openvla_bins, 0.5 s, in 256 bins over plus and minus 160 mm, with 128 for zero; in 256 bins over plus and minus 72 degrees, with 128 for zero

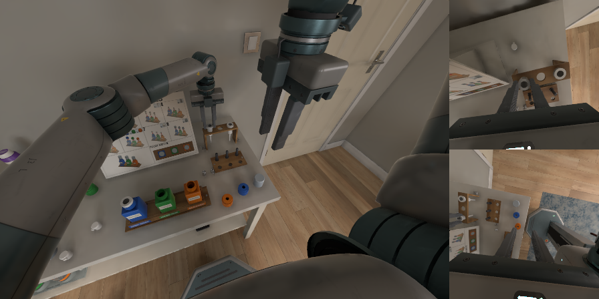R 104 -30 332, -1 67 74, 36 69 -62, 42. L -71 -115 701, 0 67 74, 97 -17 16, 32. Base. Camera 1383, 0 -67 -74

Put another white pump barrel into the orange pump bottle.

128 128 128 128 128 128 84 128 84 70 127 128 128 54 128 128 128
